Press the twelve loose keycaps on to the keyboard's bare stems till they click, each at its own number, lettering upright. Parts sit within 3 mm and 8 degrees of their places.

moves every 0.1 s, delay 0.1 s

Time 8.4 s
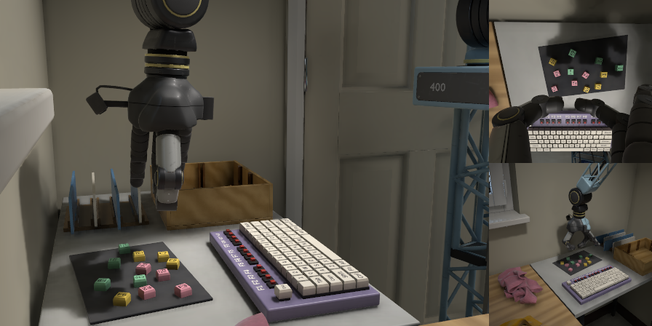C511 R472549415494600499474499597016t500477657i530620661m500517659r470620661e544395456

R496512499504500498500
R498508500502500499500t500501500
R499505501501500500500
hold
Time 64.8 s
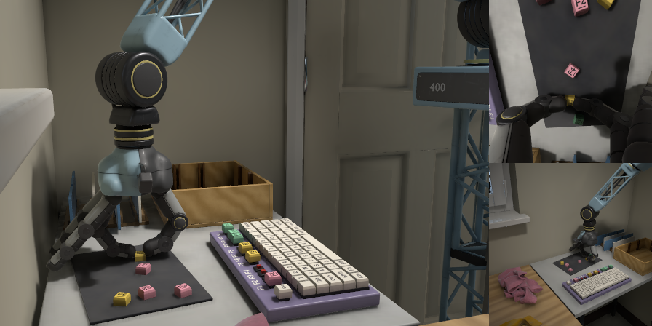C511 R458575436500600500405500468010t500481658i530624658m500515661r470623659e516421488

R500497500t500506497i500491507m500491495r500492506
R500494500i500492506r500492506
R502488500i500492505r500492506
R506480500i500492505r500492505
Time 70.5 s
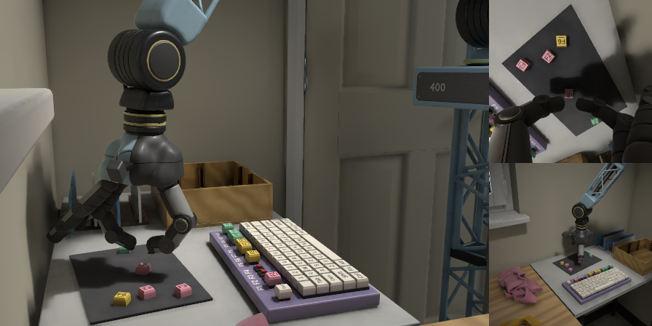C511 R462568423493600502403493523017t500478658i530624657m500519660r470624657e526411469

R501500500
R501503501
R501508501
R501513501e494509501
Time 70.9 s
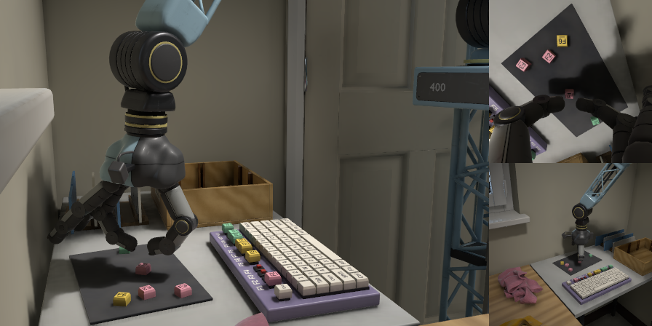C511 R463569424493600502403493523017t500478658i530624657m500519660r470625656e526411469

R501515501e494510500
R500512501
R500507500
R500504500
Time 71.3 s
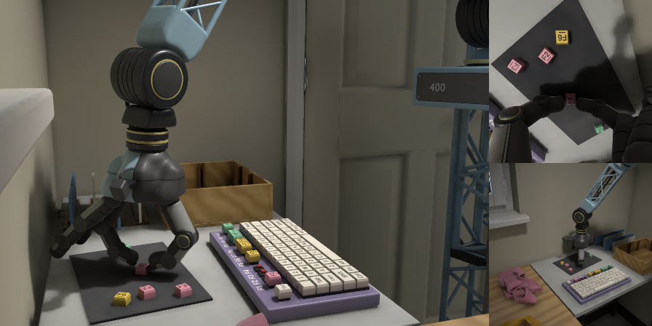C511 R463575424493600502403493523017t500478658i530624657m500519660r470625656e524415468

hold
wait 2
Rt500503500m500497500
Rt500505500m500495500
hold
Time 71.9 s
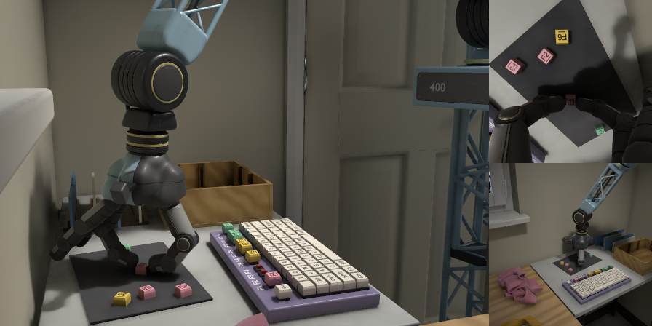C511 R463575424493600502403493523017t500479658i530624657m500519660r470625656e523416468

Rt500504500m500495500
Rt500499500m500499500
Rt500501499i500499501m500497498r500498502
Rt500503497i500494505m500493496r500496504
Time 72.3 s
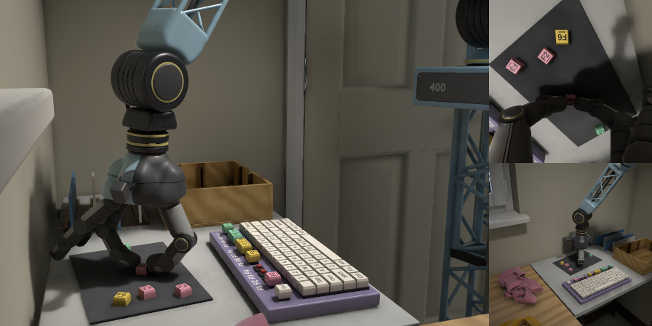C511 R463575424493600502403493523010t500482658i530624657m500515660r470625656e523416468

Rt500505497i500493506m500492495r500493506
R500498500i500492506m500492496r500492506
R500495500i500492506m500491496r500492506
R500489500i500492506r500492506
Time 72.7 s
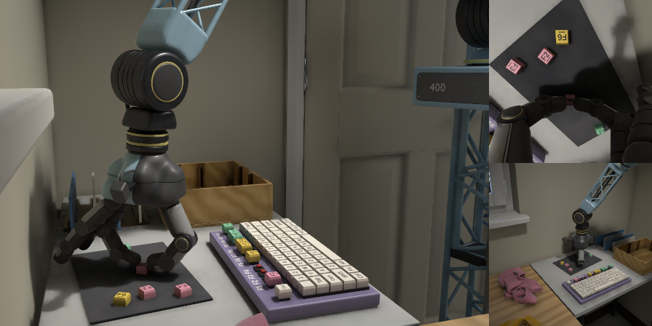C511 R463575424493600502403493523010t500482658i530617663m500515660r470617663e523416468

R500484500i500492505r500492505
R500484500i500492505r500492505
R501487500i500492505r500492505
R501493500i500492505r500492505
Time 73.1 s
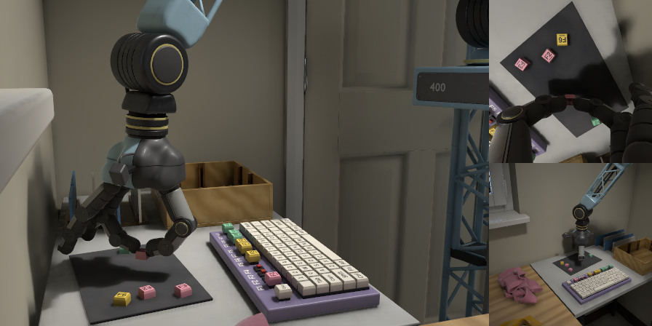C511 R463569424493600502403493523010t500482658i530608669m500515660r470608669e525412469

R500496500i500492505r500492504
Ri500491504r500491504
Rr500492504
hold
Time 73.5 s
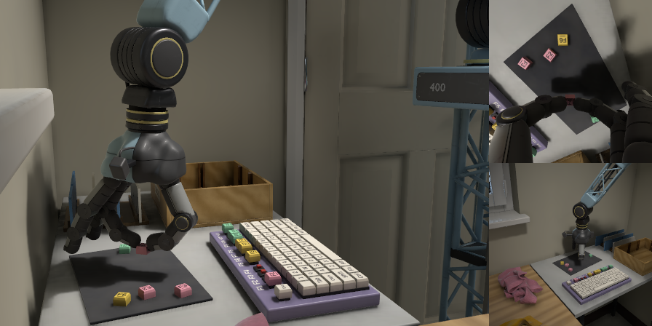C511 R463567424493600502403493523010t500482658i530598675m500515660r470598674e526410470

Ri500506497r500506497
Ri500506497r500506497
Ri500506497r500506497
Ri500506497r500506497
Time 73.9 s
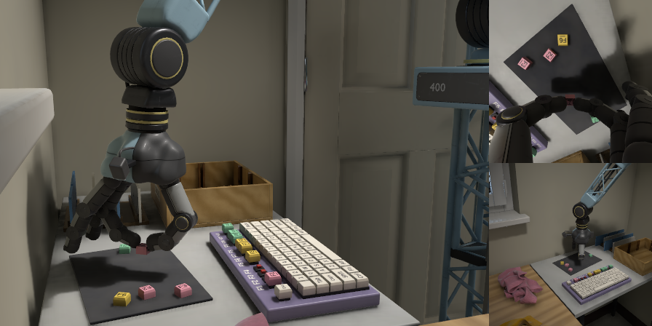C511 R463567424493600502403493523010t500482658i530600674m500515660r470600674e526410470

Ri500506497r500506497
Ri500506497r500506497
Ri500506496r500506496
Ri500506496r500506496
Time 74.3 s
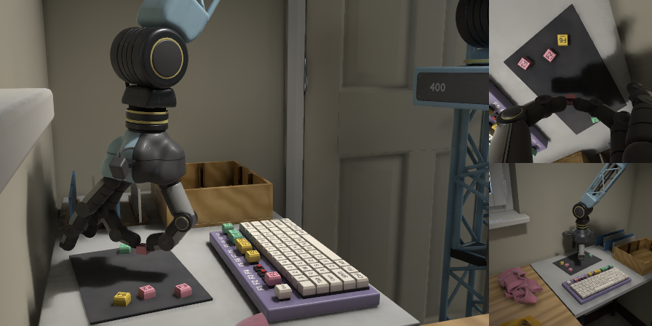C511 R463567424493600502403493523010t500482658i530606670m500515660r470606670e526410470

hold
hold
R500497500i500513490r500514489
R500494500i500513490
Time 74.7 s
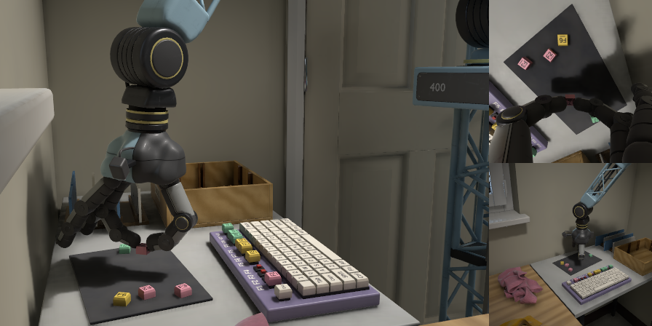C511 R463567424493600502403493523010t500482658i530612667m500515660r470612667e526410470

R501489500500497500500i500512491r500512491
R503487500500492500500i500506495r500506495
R505490500500487500500
R507495499500482499500
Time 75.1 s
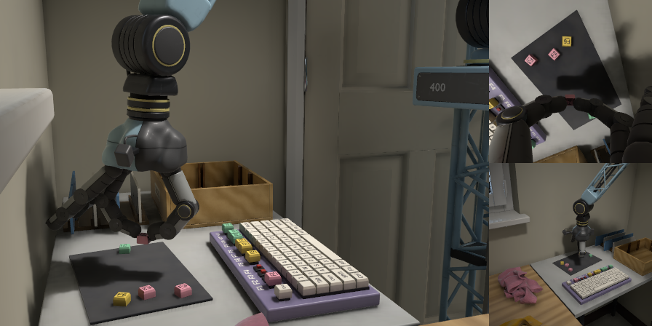C511 R464563424493600501401492515010t500482658i530626656m500515660r470626656e527407471

R509498499500475499500
R511499499500470500500e495499519
R513500498500464500500e494500522
R515500497500459500500e493502524
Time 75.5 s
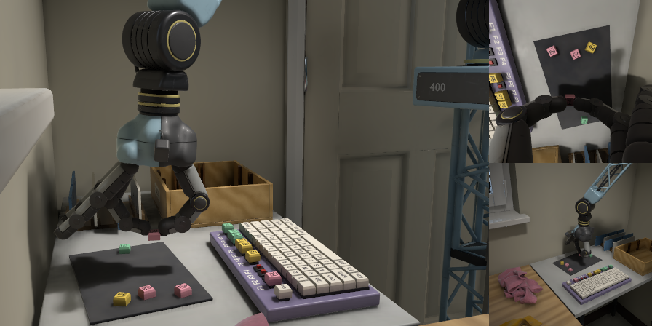C511 R468562423493600498403493475010t500482658i530622659m500515660r470623658e527406478

R517500498500455500500e492503527
R519500498500454500500e492505528
R520500497500453499500e492507527
R521501496500453499500e491509525
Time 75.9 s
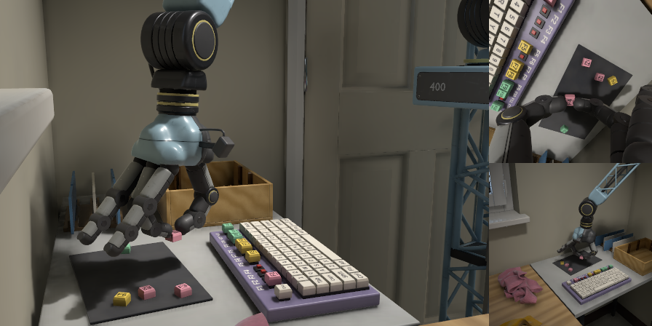C511 R475562422495600495435493425010t500482658i530622659m500515660r470623659e524407489

R522501496500453500500e491510524
R521500497500453500500e491512523
R521500497500453499500e491513521
R521500496500454499500e491515519
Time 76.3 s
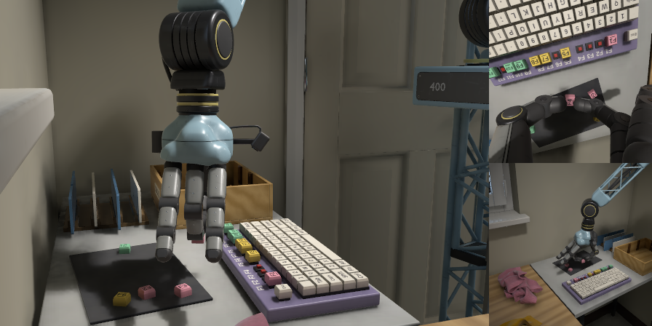C511 R484562420500600493501493400010t500482658i530622659m500515660r470623659e520411499

R521500495500454500500e492515516
R521501496500453500500e492515513
R520500496500453500500e492515511
R520501496501453500500e492516509
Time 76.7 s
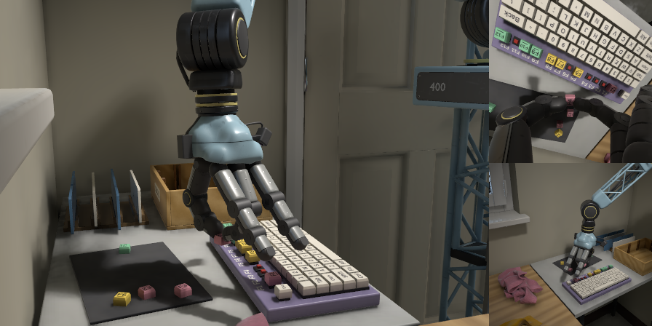C511 R495562419505600495573493432010t500482658i530622659m500515660r470623659e517417506

R517500496501456500500
R515500496500459499500
R513500497500464499500
R512501498500469500500e496509502
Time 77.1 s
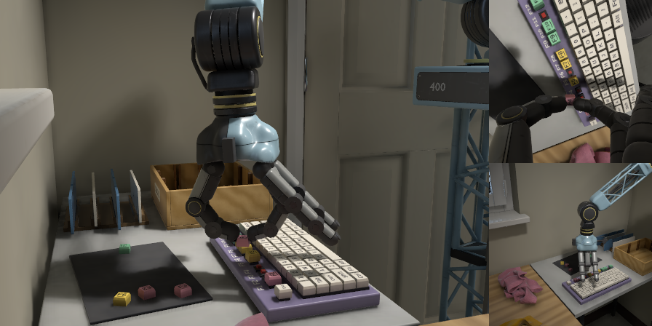C511 R502562417507600499599493490010t500482658i530622659m500515660r470623659e514422509

R510501498500475500500e497508501
R507502499500481500500e497507500
R504502499500488500500
R503502499500493500500
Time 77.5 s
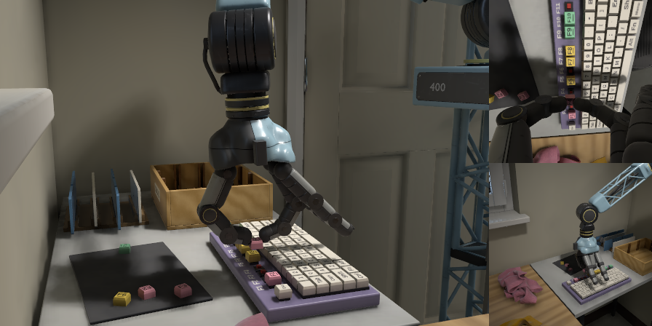C511 R506562417507600501597493525010t500482658i530622659m500515660r470623659e513426509

hold
R501500500500499500500
R500500501
hold
hold
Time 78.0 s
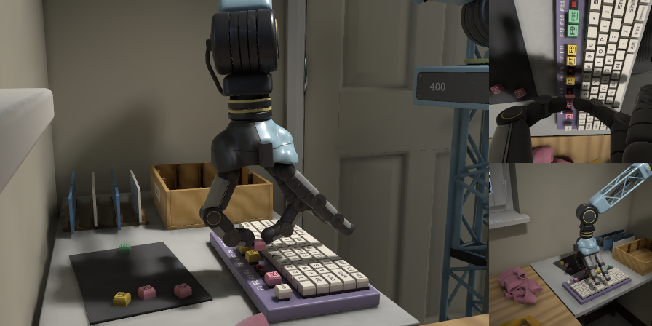C511 R506563417507600502595493530010t500482658i530622659m500515660r470623659e512426509

hold
R501504500
R501508500500499500500
R501511500
R501511500
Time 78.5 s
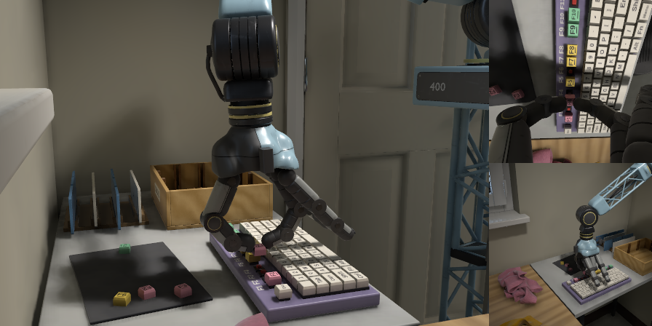C511 R506565417507600502595493531010t500482658i530622659m500515660r470623659e512427509

R501509500
R500506500
R500504500
R500503500
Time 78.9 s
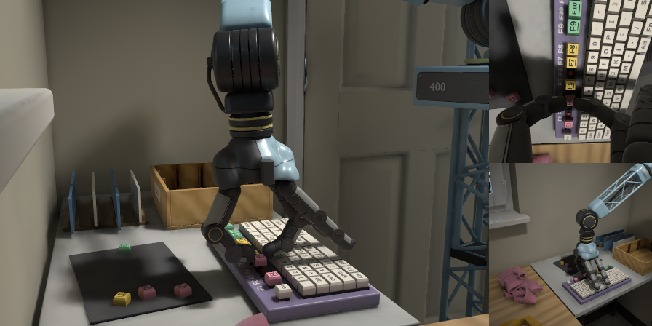C511 R507569417507600502595493531010t500482658i530622659m500515660r470623659e511429507

R500502500
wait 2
Rt500504498m500493497r500503497
Rt500501499i500501499m500498499r500501499
Rt500499500i500501500m500501500r500501500
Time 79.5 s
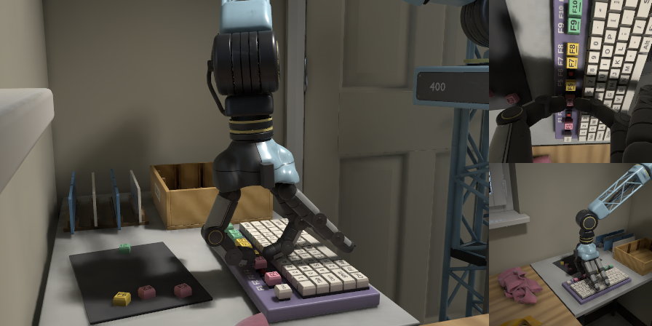C511 R507569417507600502595493531010t500482658i530622659m500515660r470623659e511430507

hold
Rt500498500i500501499m500502500r500501499
Rt500497500i500502499m500504500
Ri500502499r500501499
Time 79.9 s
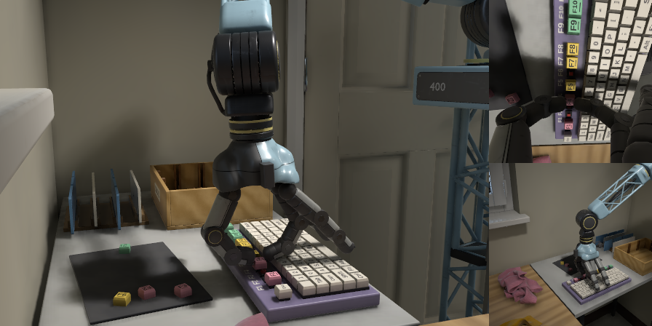C511 R507569417507600502595493531011t500481658i530622659m500516660r470623659e511430507

hold
hold
R500497500m500502500
R499494501
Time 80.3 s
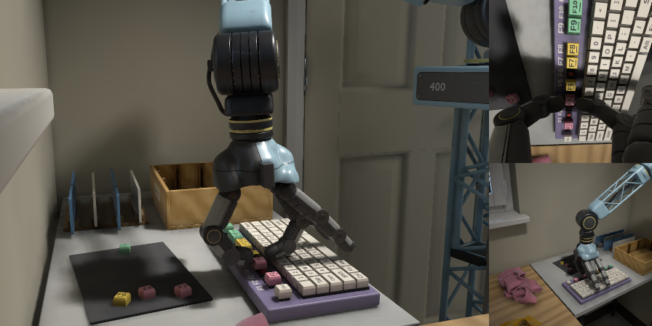C511 R507569417507600502595493531017t500478658i530623658m500518660r470624658e511430507

R495491503m500501500e501498507
R489489506i500501499r500501499
R481492510500499501500m500499500
R473495514
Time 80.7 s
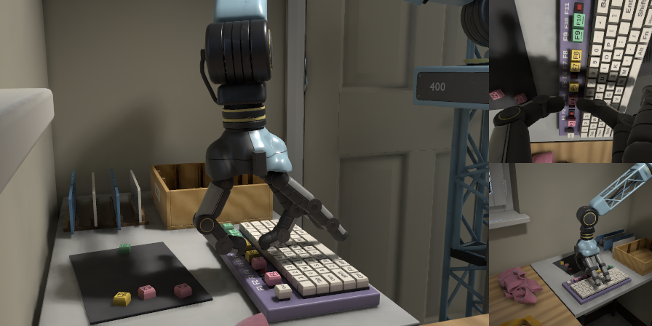C511 R503565418506600502595493531018t500478658i530624658m500520660r470624657e511429510

R465498519500499501500t500501500e500504518
R458500523500499502500e499508521
R455500525499499502500e499509521
R454500525e499509519
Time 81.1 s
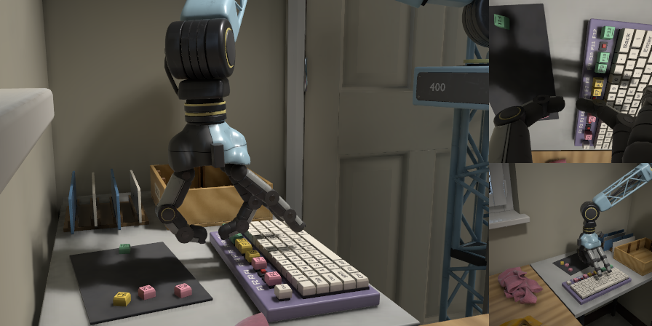C511 R489565426505600502595495532017t500479658i530624657m500519660r470625657e511430517

R452500526500499502500e499510518
R452500526500499502500e498513516
R455501524500499502500e498513513
R459502522500499502500
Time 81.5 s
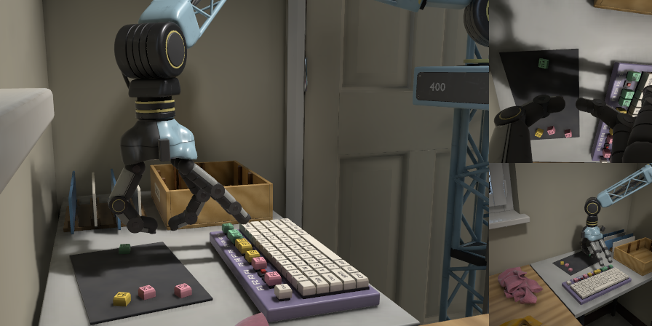C511 R466565438503600501594497534017t500479658i530624657m500519660r470625657e510436525

R466505519500499502500
R474508515500499502500
R483508509500500502500
R490506505
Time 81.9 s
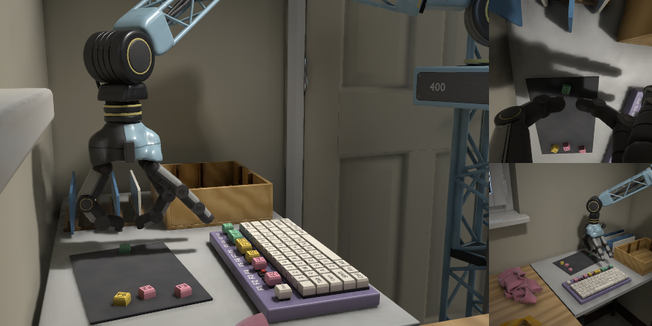C511 R452567445501600500594499535016t500479658i530624657m500519660r470625657e509441528

R495503503500500501500
hold
hold
hold
hold
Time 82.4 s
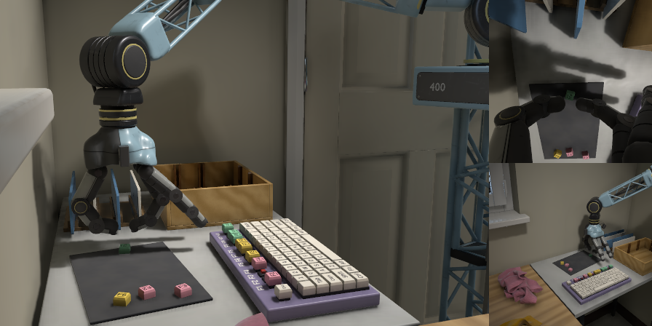C511 R450568446500600500594500535016t500479658i530624657m500519660r470625657e509443528

R500501498500506500500
R501504497500512500500e499501497
R501507496500514500500e499503497
R501510497500513500500
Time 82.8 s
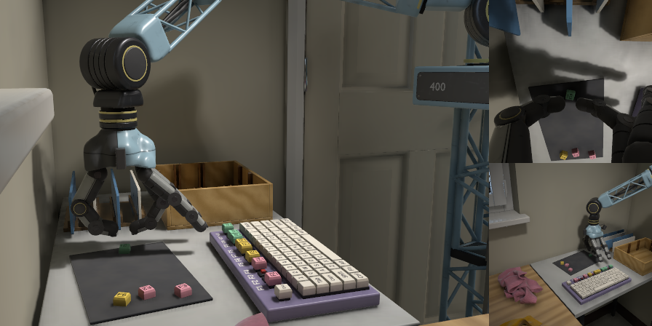C511 R450569445500600500596500527016t500479658i530624657m500519660r470625657e509443527

R501511498500508500500
R501510500
R500508501
R500505500
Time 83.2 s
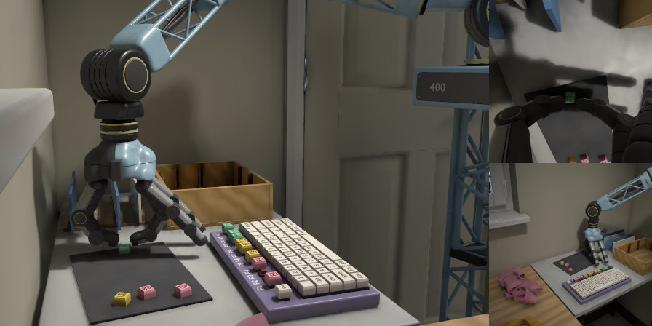C511 R451574445500600500599500515016t500479658i530624657m500519660r470625657e508445525

hold
R500500500
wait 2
Rt500503500m500497500
R500500500t500505500m500495500
hold
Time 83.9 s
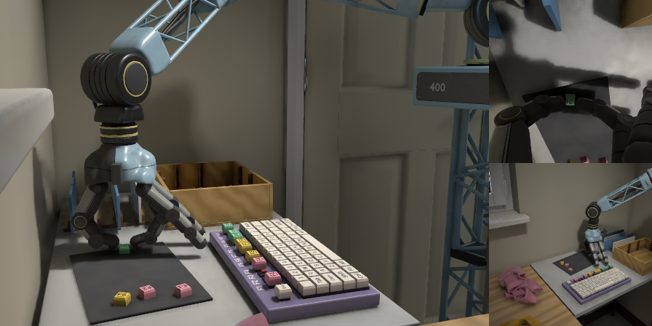C511 R450575445500600500599500515016t500479658i530624657m500519660r470625657e508445525

Rt500504500m500495500
Rt500499499m500499499
Rt500501498i500497502m500495497r500497503
Rt500503497i500493506m500492495r500493506
Rt500505497i500493506m500492496r500493506
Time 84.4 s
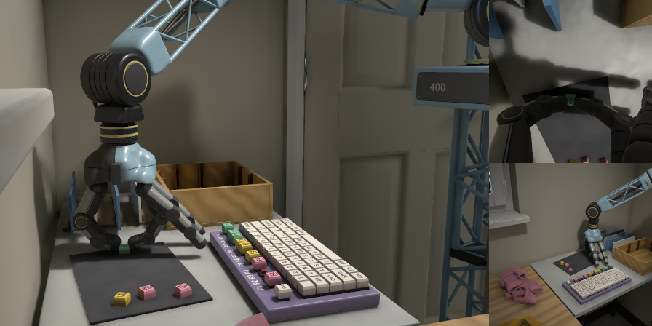C511 R450575445500600500599500515010t500482658i530624658m500515660r470624657e508445525

R500498500i500492506r500492506
R500494500t500506497i500492506r500492506
R501487500500501500500i500492506m500492496r500492506
R502479500500503500500i500492505r500492505
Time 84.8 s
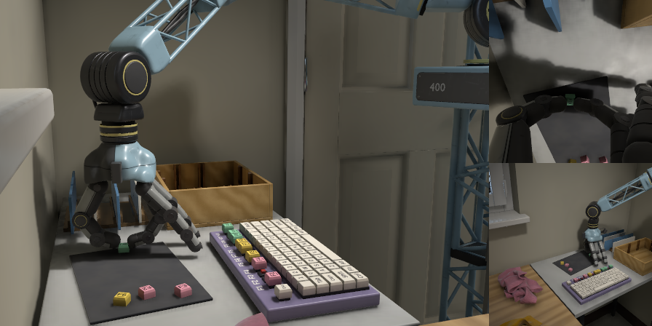C511 R450574445500600500599500515010t500481658i530615665m500515660r470615664e508445525

R504475501500508500500i500492505r500492505
R507476501500514501500i500492505r500492505e507480505
R510482502500521501500i500492505r500492505
R513490502500528500500i500492504r500492505
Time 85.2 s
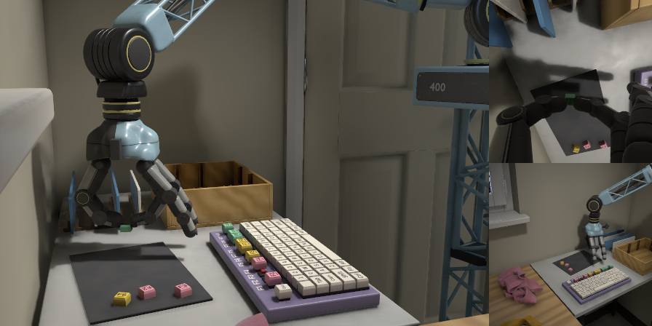C511 R452564445499600500600501503010t500482658i530605671m500515660r470606671e510437527

R515495502500533500500
R517498502500536500500
R519499503500538500500i500496501e508479492
R520500503500538500500e508479491
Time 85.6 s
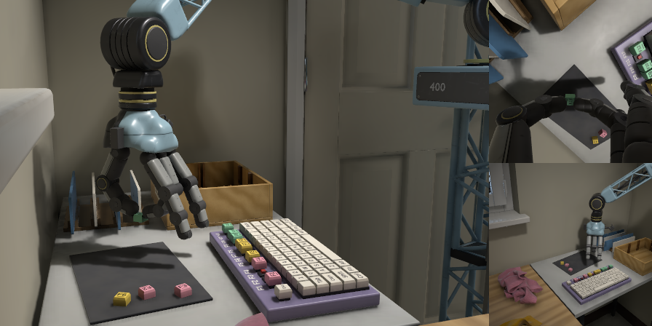C511 R459562446499600501590501456010t500482658i530597675m500515660r470599675e514427524

R521500503500538500500e509477488
R523500503501539500500e513468473
R524500504501541500500e518461459
R524498503501542500500e518465461
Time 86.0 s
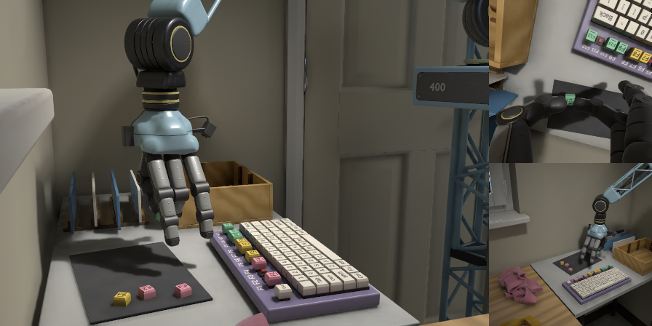C511 R468562448499600502550502413010t500482658i530594676m500515660r470598675e518415517

R524498504501543500500e515474472
R525500505501543500500
R526500504501544499500
R525499503501545499500
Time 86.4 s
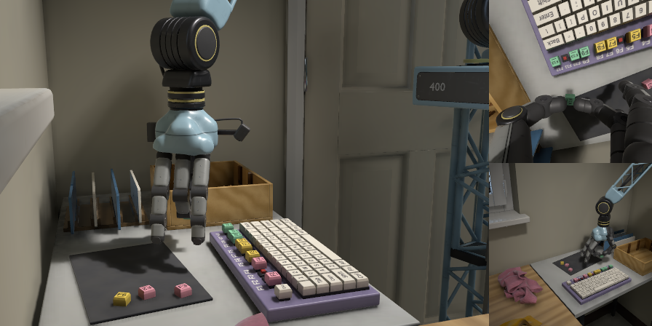C511 R479562450500600504487504401010t500482658i530594676m500515660r470598675e525402503

R523500504501545499500
R521500504500543499500
R518500503500538499500
R514500503500532499500
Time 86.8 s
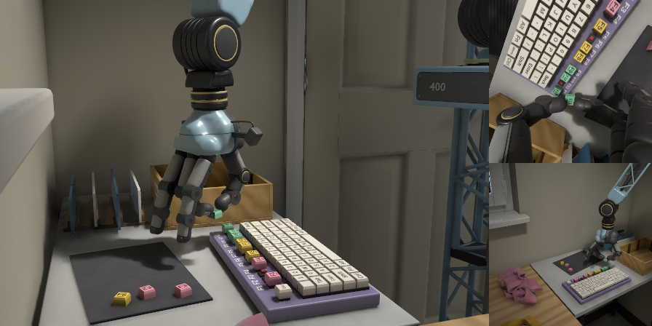C511 R489562452503600503428505431010t500482658i530594676m500515660r470598675e531396493

R512502502500525499500e504496494
R508502501500518499500e502498497
R506502502500511499500e501500497
R503501501500506500500e501500498
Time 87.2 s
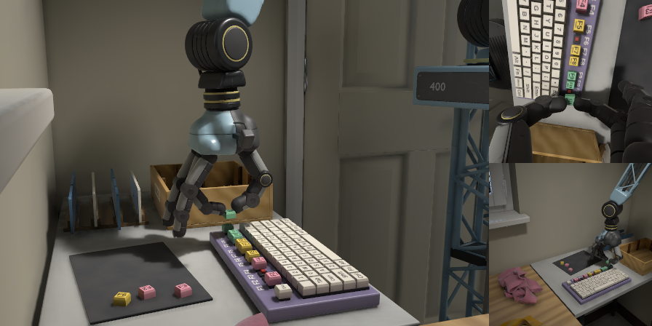C511 R494562453505600502406506465010t500482658i530594676m500515660r470598675e534393490

hold
R500500500
hold
hold
R499504500
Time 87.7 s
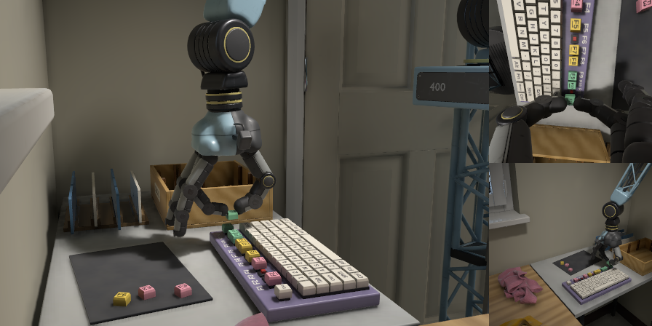C511 R495563453506600502405506470010t500482658i530594676m500515660r470598675e534393489

R498509500
R499512499
R500512500
R500510500
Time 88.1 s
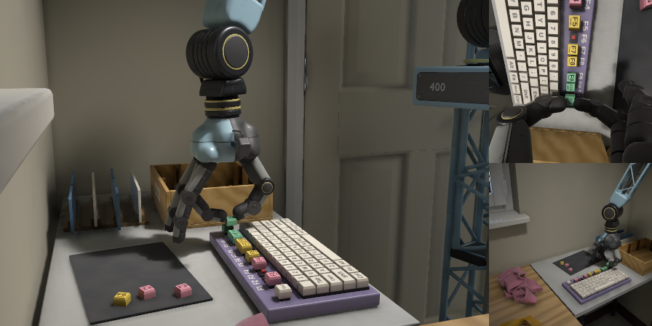C511 R494566453506600502405506470010t500482658i530594676m500515660r470598675e532395488

R500507500
R500504500500499500500
R501503500
R500502500
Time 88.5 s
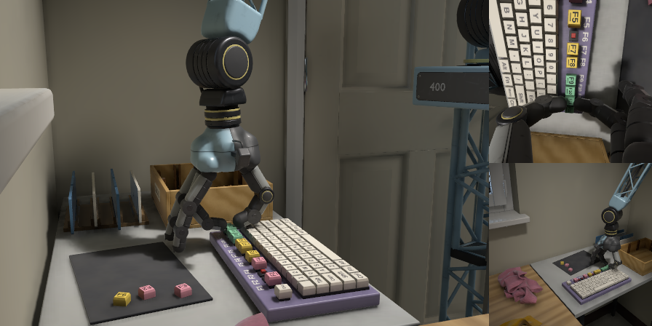C511 R494569453506600502405506470010t500482658i530594676m500515660r470598675e530398487

hold
hold
Rt500504498m500494498
Rt500501499m500498499
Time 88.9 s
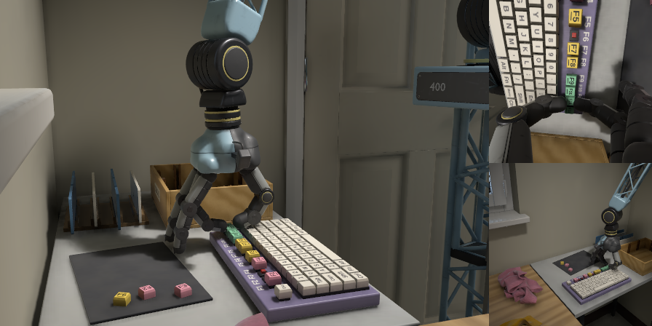C511 R494570453506600502405506469010t500482658i530594676m500515660r470598675e530398487

Rt500499500m500501500
hold
Rt500498500m500502500
hold
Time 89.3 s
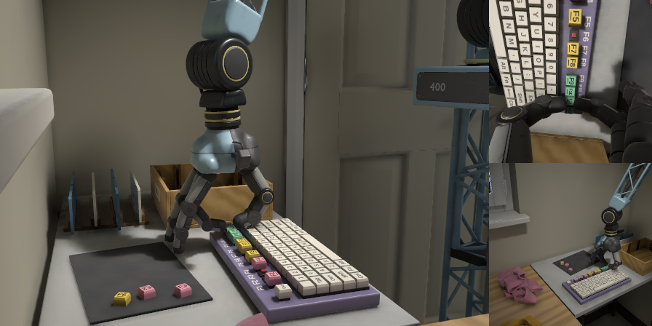C511 R494570453506600502405506469011t500481658i530594676m500516660r470598675e530398487

Rt500497500i500504498m500503500r500503498
Rt500497501
Rt500496501
R500497500
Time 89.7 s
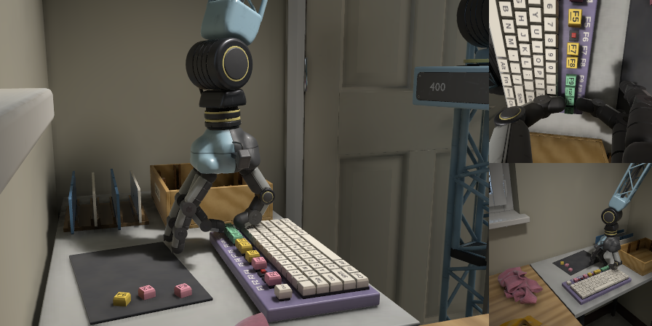C511 R494570453506600502405506469015t500480657i530597674m500518660r470600674e530398487

R500494499500499500500r500501500
R498490495500495500500t500499501i500507497r500506497
R495488491500488500500t500501500i500516491r500514491
R491490484500479501500i500516491r500514490
